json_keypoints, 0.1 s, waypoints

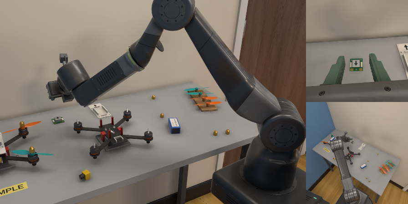R 657 420 122, 78 -3 -63, -5 -100 -1, 44. Camera -379 734 624, 74 -51 -45, -56 -83 3
{"arm": {"points": [563.6, 424.1, 197.0, 658.6, 452.0, 122.0, 655.2, 387.9, 121.4]}}

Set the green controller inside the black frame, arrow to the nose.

{"arm": {"points": [608.0, 436.5, 135.9, 700.7, 460.0, 56.6, 694.5, 396.0, 56.5]}}
